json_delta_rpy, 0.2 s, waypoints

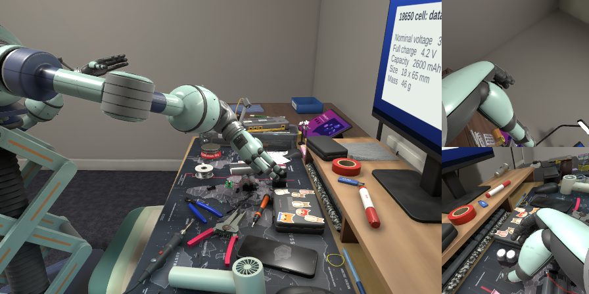R 548 -658 65, 54 -45 -71, -64 -77 0, 55, tips 15 11 124, 24 79 126, 6 82 125, -10 40 66. L 471 69 304, 37 -91 17, -89 -40 -20, 96, tips 15 12 123, 21 -106 124, 4 -106 125, -13 -107 122. Camera -92 -1129 433, 64 68 -36, 73 -69 -2

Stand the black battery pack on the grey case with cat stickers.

{"right": {"position": {"x": 6.6, "y": -5.1, "z": -9.0}, "grip": 0.47, "thumb": {"thumb_x": 0.0, "thumb_y": 4.0, "thumb_z": 0.0}, "index": {"index_x": 0.0, "index_y": -4.0, "index_z": 0.0}, "middle": {"middle_x": 0.0, "middle_y": -5.0, "middle_z": 0.0}, "ring": {"ring_x": -0.1, "ring_y": -0.4, "ring_z": 0.5}}, "left": {"position": {"x": -0.1, "y": 0.0, "z": 0.1}, "rotation": {"roll": 0.0, "pitch": -0.1, "yaw": 0.0}}}
